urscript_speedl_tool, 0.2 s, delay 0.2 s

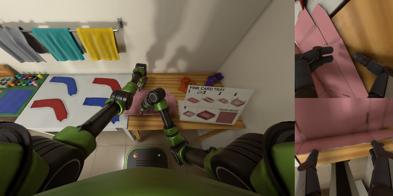R 23 685 307, 17 98 0, 98 -17 1, 126, tips 0 -75 146, 12 74 147, -12 74 147. L -69 754 575, -25 89 -38, 49 45 74, 46, tips 0 32 129, 12 -31 131, -12 -31 130. Base. Head 0 57. Camera 769, 0 84 54, 100 0 0

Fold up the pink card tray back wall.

speedl(in_tool([-0.012, -0.001, 0.007, 0.00, 0.00, 0.00]), a=5) # right
rq_move(0) # right
set_thumb([0.000, 0.000, 0.000]) # right
set_index([0.000, 0.000, 0.000]) # right
set_middle([0.000, 0.000, 0.000]) # right
speedl(in_tool([0.000, 0.000, 0.000, 0.00, 0.00, 0.00]), a=5) # left
rq_move(159) # left
set_thumb([0.000, 0.000, 0.000]) # left
set_index([0.000, 0.000, 0.000]) # left
set_middle([0.000, 0.000, 0.000]) # left
set_base([0.000, 0.000, 0.00])
set_head([0.00, 0.00])
